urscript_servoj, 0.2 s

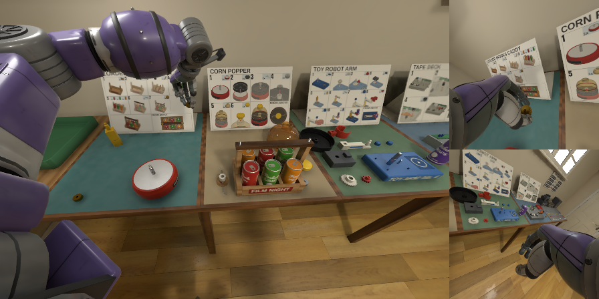R joints 152 97 -97 129 -106 88 -131, 408 -400 268, 0 0 -100, 94 -34 0, 22, tips 15 28 125, 23 65 125, 6 65 125, -10 40 66. L joints 138 58 -104 93 63 -100 102, 559 402 225, 0 1 -100, -32 -95 -1, 17, tips 15 -30 124, 24 -62 125, 6 -62 125, -11 -43 55. Torso joints 378. Base. Head 29 44. Camera 174 40 481, 63 35 -69, 49 -87 0
servoj([2.6543, 1.6892, -1.6958, 2.2483, -1.8578, 1.5384, -2.2782]) # right
rq_move(198) # right
set_thumb([0.015, 0.028, 0.125]) # right
set_index([0.023, 0.065, 0.125]) # right
set_middle([0.006, 0.065, 0.125]) # right
set_ring([-0.010, 0.040, 0.066]) # right
servoj([2.4082, 1.0181, -1.8150, 1.6290, 1.0960, -1.7421, 1.7780]) # left
rq_move(209) # left
set_thumb([0.015, -0.030, 0.124]) # left
set_index([0.024, -0.062, 0.125]) # left
set_middle([0.006, -0.062, 0.125]) # left
set_ring([-0.011, -0.043, 0.055]) # left
set_torso([0.378])
set_base([0.000, 0.000, 0.0000])
set_head([0.5067, 0.7663])

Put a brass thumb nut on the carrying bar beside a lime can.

servoj([2.6531, 1.6909, -1.6974, 2.2490, -1.8589, 1.5360, -2.2784]) # right
set_index([0.023, 0.066, 0.126]) # right
servoj([2.4145, 0.9400, -1.8234, 1.6911, 1.1336, -1.7467, 1.8358]) # left
rq_move(248) # left
set_thumb([0.016, -0.041, 0.121]) # left
set_index([0.023, -0.057, 0.124]) # left
set_middle([0.006, -0.057, 0.123]) # left
set_ring([-0.010, -0.043, 0.056]) # left
